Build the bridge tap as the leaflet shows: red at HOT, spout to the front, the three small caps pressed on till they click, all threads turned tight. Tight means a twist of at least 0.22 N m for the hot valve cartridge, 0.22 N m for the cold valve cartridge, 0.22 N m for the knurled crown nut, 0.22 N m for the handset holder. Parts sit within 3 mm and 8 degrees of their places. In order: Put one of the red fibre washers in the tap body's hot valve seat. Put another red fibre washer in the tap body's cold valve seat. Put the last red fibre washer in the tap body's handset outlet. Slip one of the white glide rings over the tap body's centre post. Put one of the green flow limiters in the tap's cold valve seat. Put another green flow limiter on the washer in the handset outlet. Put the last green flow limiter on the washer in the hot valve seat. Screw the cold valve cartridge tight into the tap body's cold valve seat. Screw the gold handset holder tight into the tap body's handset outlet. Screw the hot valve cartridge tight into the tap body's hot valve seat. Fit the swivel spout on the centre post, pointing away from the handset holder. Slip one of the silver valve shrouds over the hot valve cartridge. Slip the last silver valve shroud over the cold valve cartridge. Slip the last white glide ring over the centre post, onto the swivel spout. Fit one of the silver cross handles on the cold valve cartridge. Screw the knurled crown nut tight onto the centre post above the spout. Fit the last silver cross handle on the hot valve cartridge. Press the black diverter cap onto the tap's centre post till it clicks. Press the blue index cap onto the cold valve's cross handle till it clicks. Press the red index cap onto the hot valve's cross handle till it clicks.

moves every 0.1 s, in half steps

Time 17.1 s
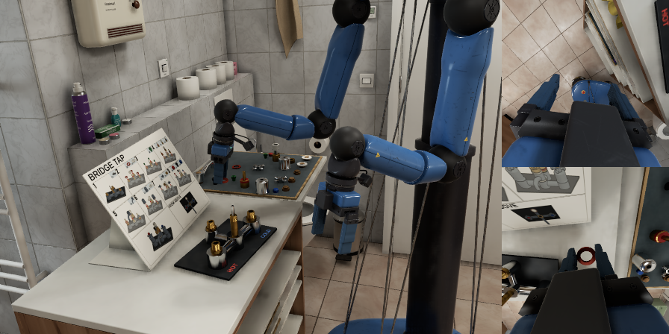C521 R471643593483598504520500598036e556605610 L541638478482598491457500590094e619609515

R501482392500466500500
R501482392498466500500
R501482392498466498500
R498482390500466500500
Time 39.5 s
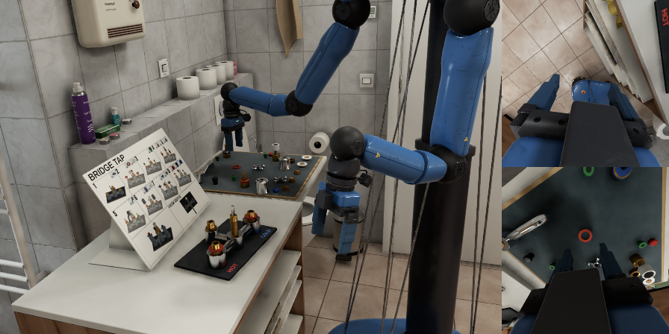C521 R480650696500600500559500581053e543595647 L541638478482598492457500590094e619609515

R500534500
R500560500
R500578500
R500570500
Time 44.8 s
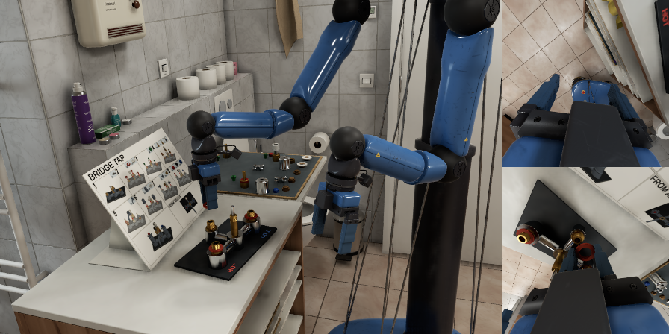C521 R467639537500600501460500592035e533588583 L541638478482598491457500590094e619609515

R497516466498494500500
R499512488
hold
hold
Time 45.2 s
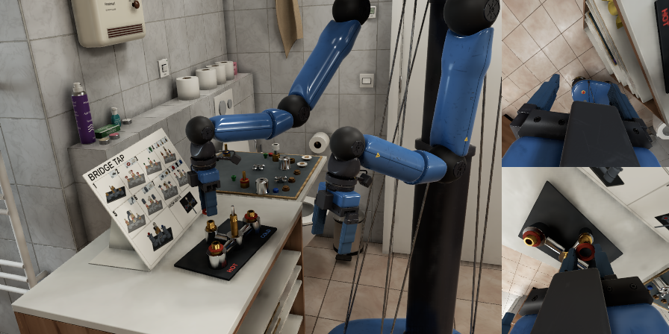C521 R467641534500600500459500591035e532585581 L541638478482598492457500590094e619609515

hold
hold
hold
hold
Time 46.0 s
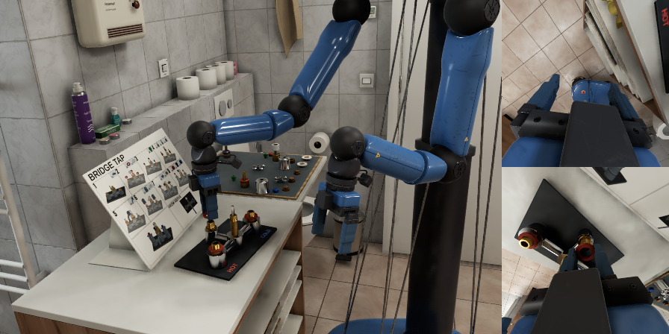C521 R467645535500600500459500591035e532586581 L541638478482598492457500590094e619609515

R500528500
R500518500
R500510500
R500506500
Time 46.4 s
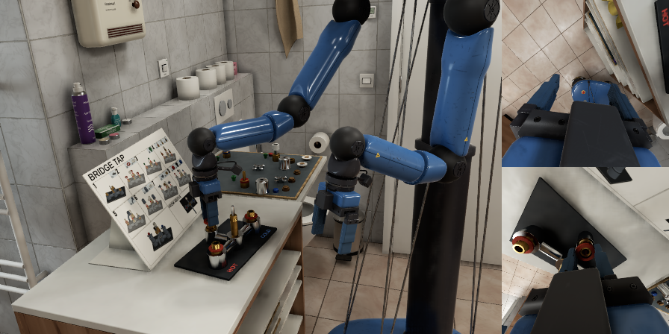C521 R467649534500600500459500591035e532586581 L541638478482598492457500590094e619609515

R500504500
hold
hold
hold
R500508502
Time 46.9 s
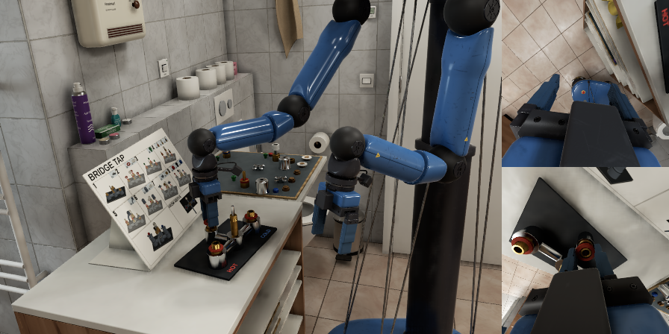C521 R467649534500600500459500591035e532585581 L541638478482598492457500590094e619609515

R500516502
R500516500
R500510500
R502504500
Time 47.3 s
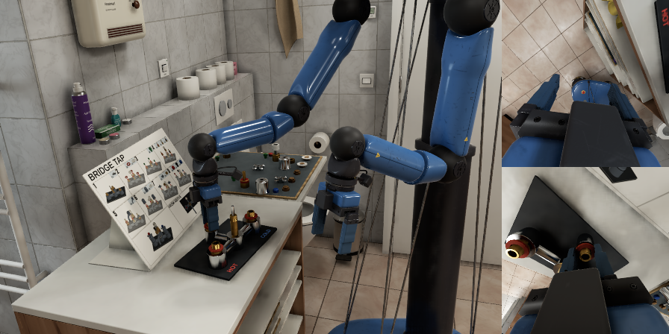C521 R467653535500600500459500591035e531585581 L541638478482598492457500590094e619609515

hold
R500500500
hold
R500500500500500500515
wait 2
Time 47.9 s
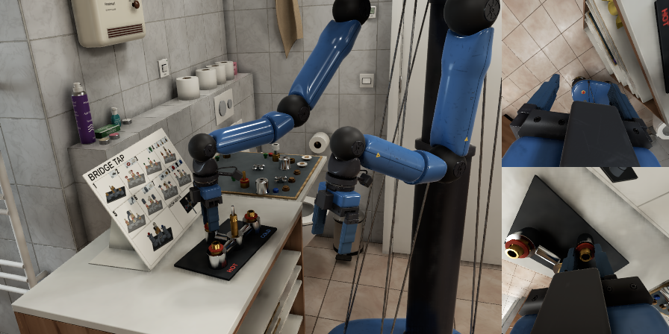C521 R467653535500600500459500591035e531585581 L541638478482598492457500590094e619609515

hold
hold
hold
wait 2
R500484500
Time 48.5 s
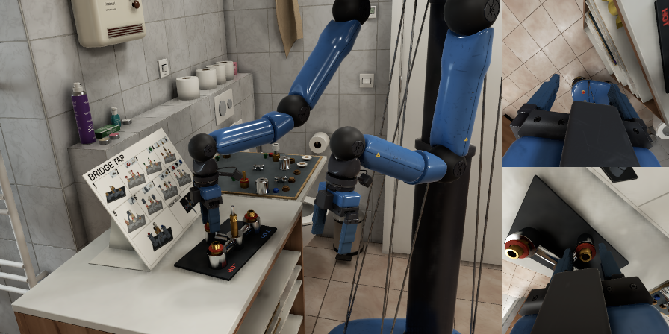C521 R467653535500600500459500591050e531585581 L541638478482598492457500590094e619609515

R501468506
R504460528500504500500
R509462553500508500506
R511474579500514500500
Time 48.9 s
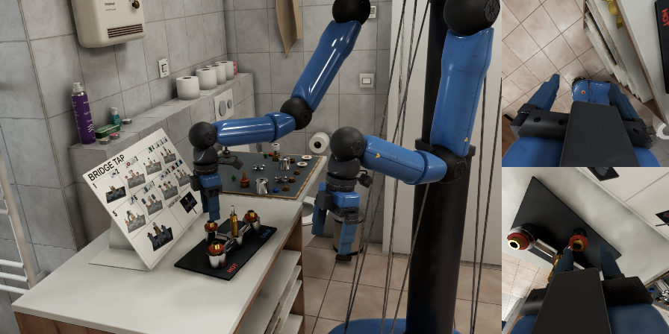C521 R468645540500600500462500592050e534589585 L540638478482598492457500590094e619609515

R513488599500518500500
R514498609502518500500
R514500609502518500500
R513502607500518498500
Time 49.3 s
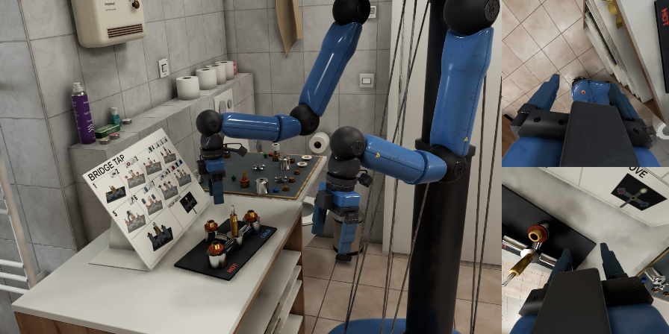C521 R470643563499600500475500597056e542598597 L541638478482598492457500590094e619609515

R513502607500518498500
R513502605502518500500
R515502605502518500500
R517500607502518500500
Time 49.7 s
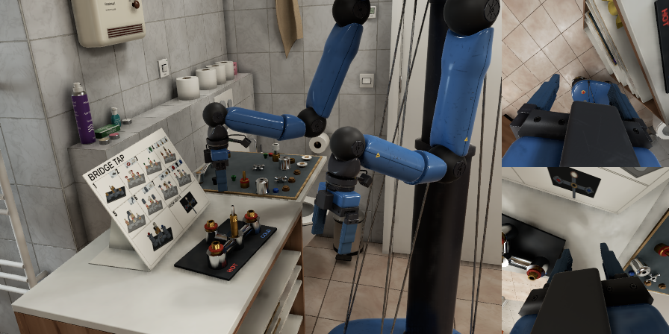C521 R473644586500600499488500599056e549603607 L541638478482598492457500590094e619609515

R517500607502518500500
R519502605500518500500
R525502604500518500500
R529502604502520500500
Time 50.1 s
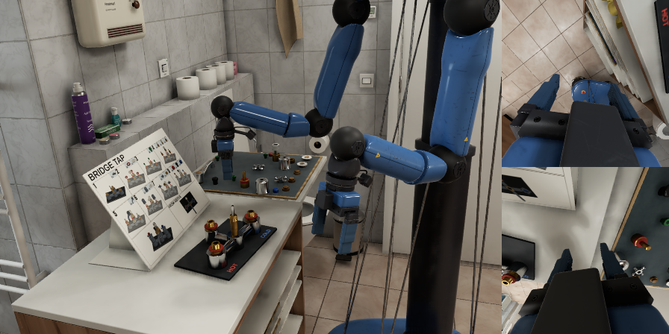C521 R478644610500600499502501600056e555605615 L541638478482598492457500590094e619609515

R531500602502520502500
R533500600503518508500
R537500599503518514500
R543500599503518510500
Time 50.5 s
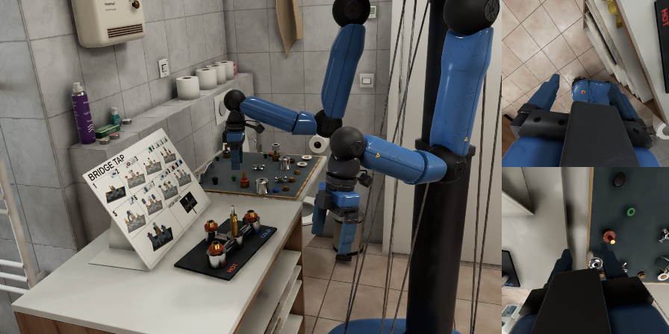C521 R485644632494600500516501599056e565608619 L540638478482598492457500590094e619609515

R549502596502518504500
R554502592504520502500
R558502589504520500500
R564502587502518498500
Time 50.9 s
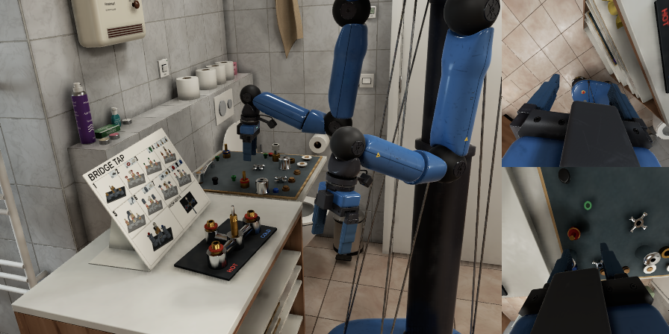C521 R497644652492600503531500595056e572609621 L541638478482598492457500590094e619609515

R569500582502518498500
R577500576504518500500
R580500571504516500500
R584500567502516498500
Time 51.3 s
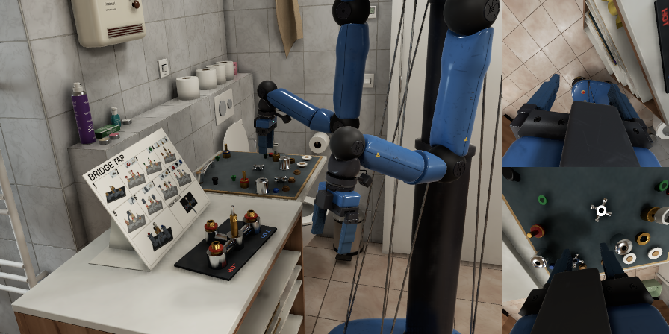C521 R514644669493600505543499590056e578609619 L541638478482598492457500590094e619609515

R588502563502516498500
R593502554502514498500
R595502550502514496500
R592508544502514496500
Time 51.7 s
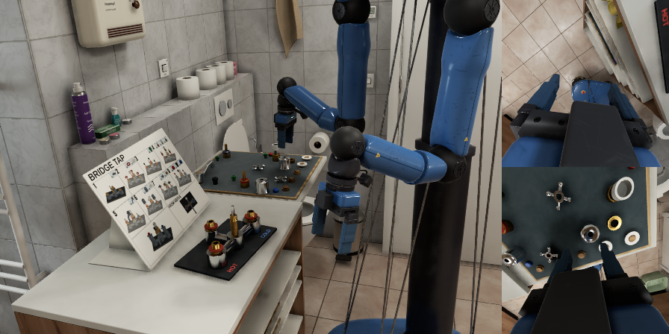C521 R534645682494600506553498585056e582609616 L541638478482598492457500590094e619609515

R586516537499512494500
R560522523493508493500
R531524511489504491500
R510516505492502495500
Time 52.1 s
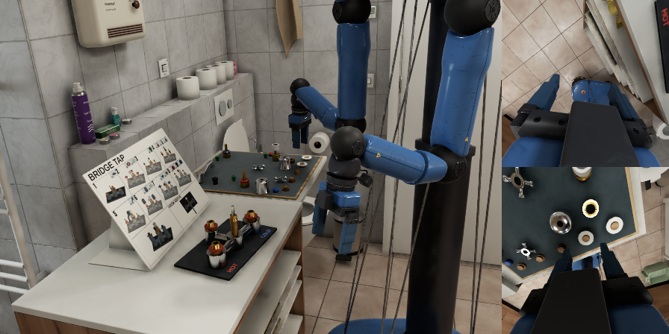C521 R547649687499600501558500581056e582609616 L541638478482598492457500590094e619609515

hold
hold
hold
hold
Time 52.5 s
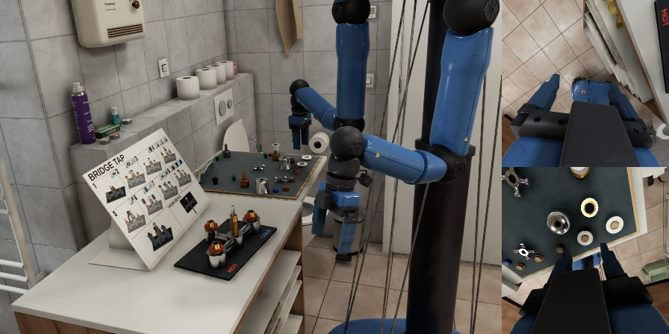C521 R547650687499600500559501581056e581609617 L540638478482598492457500590094e619609515

hold
R500514500
R500532498
R502556496
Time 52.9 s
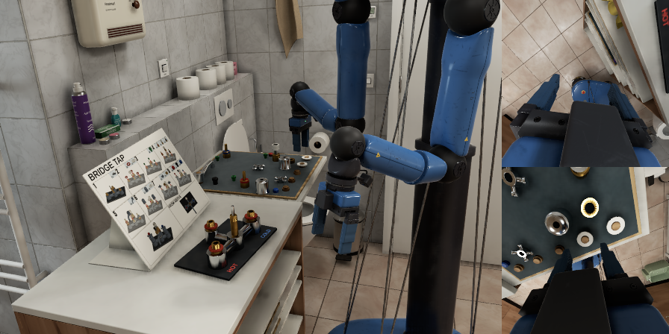C521 R548653687500600500559501581056e582609616 L541638478482598492457500590094e619609515

R502570496
R502560498
R502544498
R502530498
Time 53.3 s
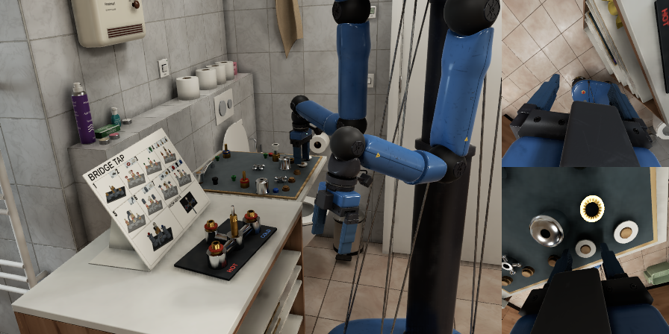C521 R548666686500600500558501581056e582609615 L541638478482598492457500590094e619609515

R500520500
R500510500
hold
hold
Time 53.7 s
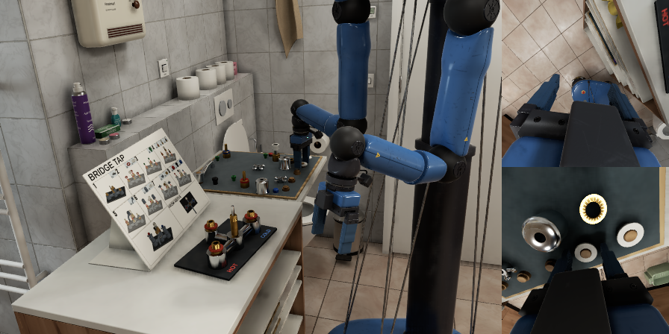C521 R548669686499600500558500581056e583609614 L541638478482598492457500590094e619609515

R500498500500500500479
hold
hold
hold
hold
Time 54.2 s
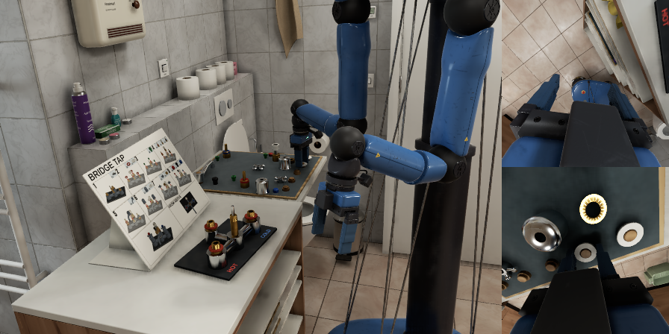C521 R548669686500600500559501581040e583609614 L541638478482598492457500590094e619609515

hold
hold
R500500500500500500493
R500500500500500500504
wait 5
R500486500
R500468500
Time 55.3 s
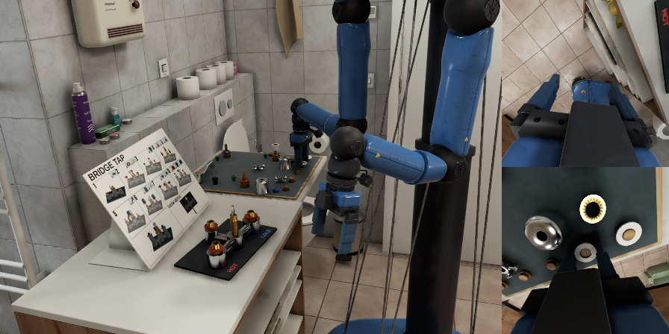C521 R548667686500600500559500581040e583609614 L541638478482598492457500590094e619609515

R494446497500498500500
R483432491500496500500
R458434482500492498500
R433446470500488500500
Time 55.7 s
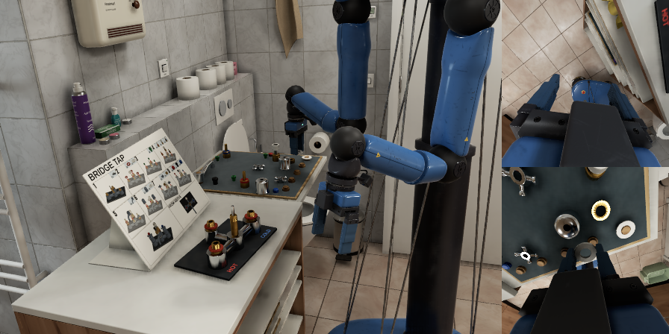C521 R541653683500600501555499584040e582609615 L541638478482598492457500590094e619609515

R416464461498484500500
R408478456498484500500
R409484450500482502500
R411484446502480504500
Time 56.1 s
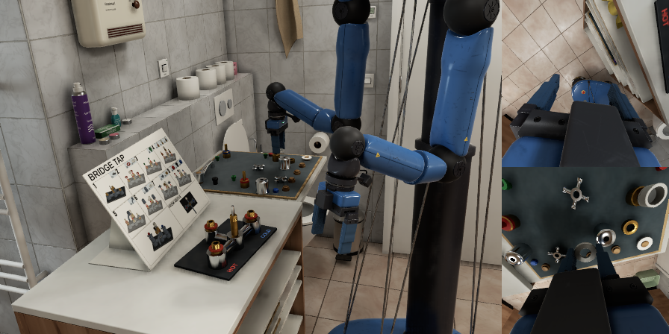C521 R522648673500600501543499590040e579609619 L540638478482598491457500590094e619609515

R414484439503480508500
R418484435505478512500
R423484428505478512500
R429482424501478508500
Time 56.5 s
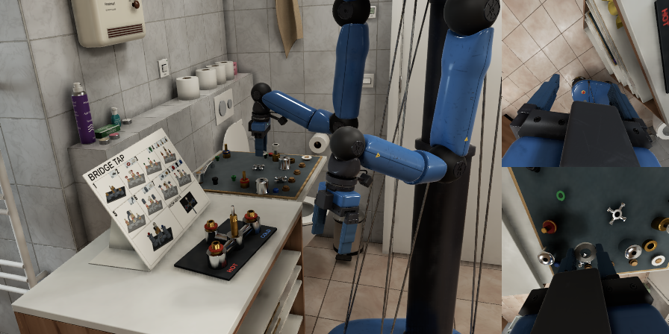C521 R505644658493600504528498596040e576609620 L541638478482598491457500590094e619609515

R435482419501476506500
R440482413501476506500
R446482408501476508500
R452482406499476508500
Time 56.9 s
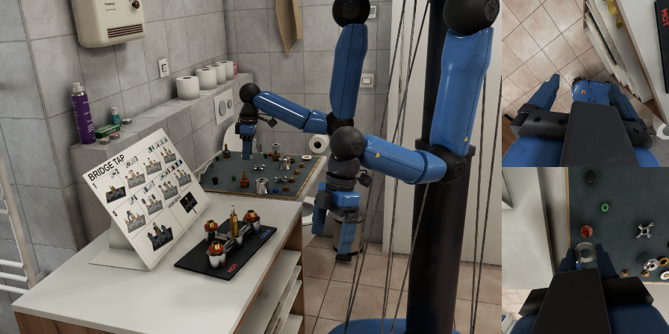C521 R492640639488599504511497599040e573609619 L540638478482598491457500590094e619609515

R459482403499476506500
R465480403498476504500
R469480400499476506500
R475482398497476508500
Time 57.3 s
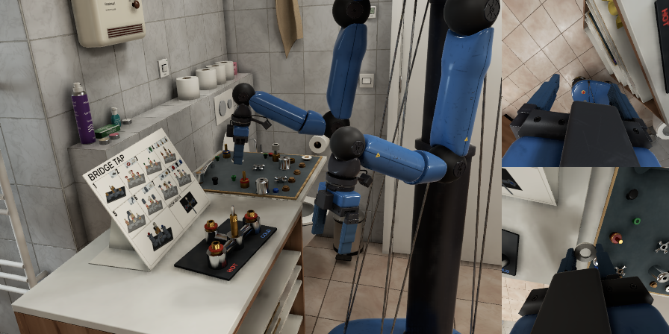C521 R485636617483599501493498600040e569608617 L541638478482598491457500590094e619609515

R481482397497476506500
R485482397496476502500
R489482395496476502500
R491482394496476504500
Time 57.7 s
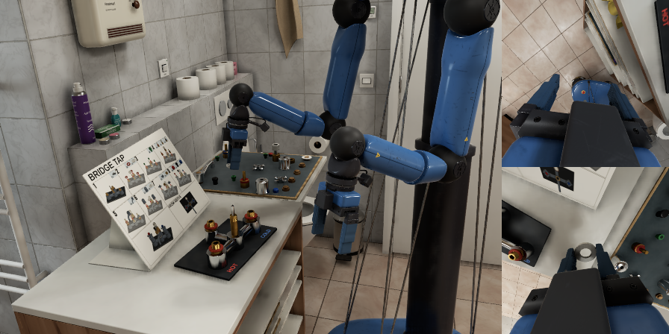C521 R482632595480598496475499597040e565608613 L541638478482598491457500590094e619609515

R495482394497478506500
R499482394497478506500
R501482394496478504500
R503482395496478500500
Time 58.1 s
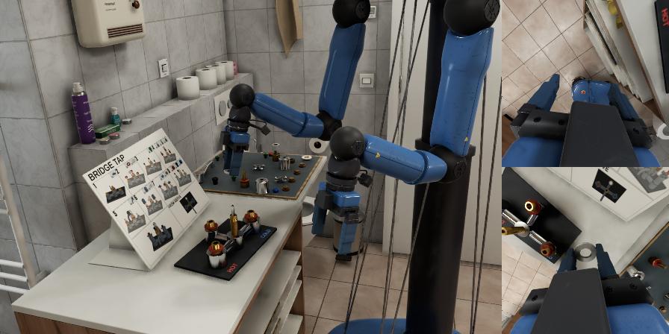C521 R482628571478597491459499591040e560606608 L541638478482598491457500590094e619609515

R501482396498478500500
R501482396498478500500
R503482397500478500500
R503484397500476498500
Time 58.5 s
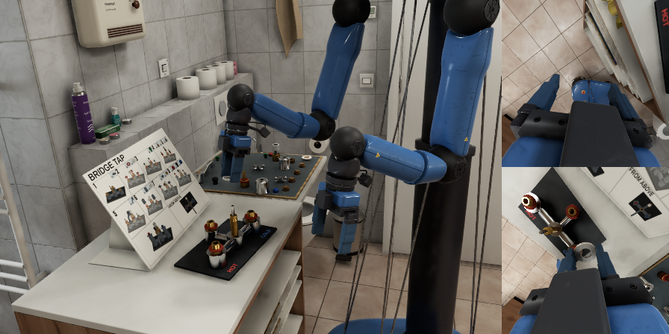C521 R482624548480597487444499583040e554603598 L540638478482598491457500590094e619609515

R503484399503478494500
R506486407507480491500
R507494423511482487500
R507504441514486481500
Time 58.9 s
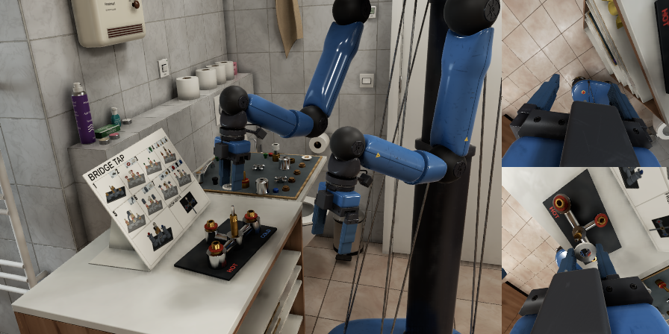C521 R483623530490599492433499574040e545595585 L541638478482598491457500590094e619609515

R505512461514492481500
R504516478513494485500
R503512492
hold
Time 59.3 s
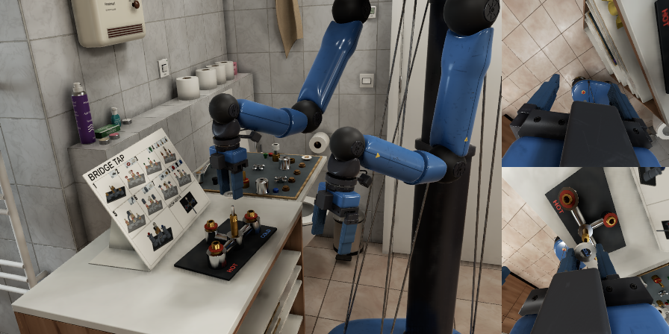C521 R484626525500600500430500571040e540589578 L540638478482598492457500590094e619609515

hold
hold
hold
hold
hold
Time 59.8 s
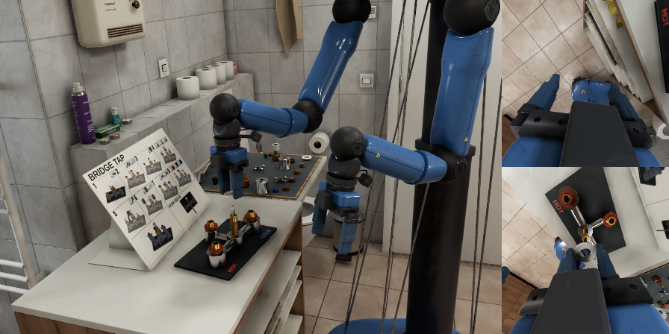C521 R484625525500600499430500571040e540589578 L541638478482598492457500590094e619609515

hold
R500514500
R500530500
R500546500
